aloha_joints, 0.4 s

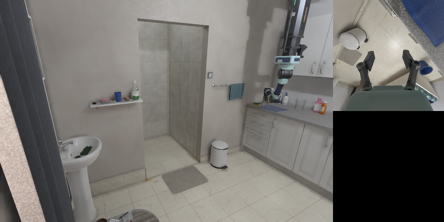R joints -51 18 90 0 -108 5, 277 345 981, -1 0 -100, 72 -70 -1, 72. Torso joints 440. Base. Camera -1976 -1127 1630, 40 87 -30, 91 -42 0
[-0.891, 0.312, 1.569, 0.006, -1.886, 0.093, 0.75, 0.440, 0.000, 0.000, 0.000]

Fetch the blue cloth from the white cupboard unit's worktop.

[-0.744, 0.480, 1.295, -0.003, -1.773, -0.503, 0.66, 0.440, 0.000, 0.000, 0.000]
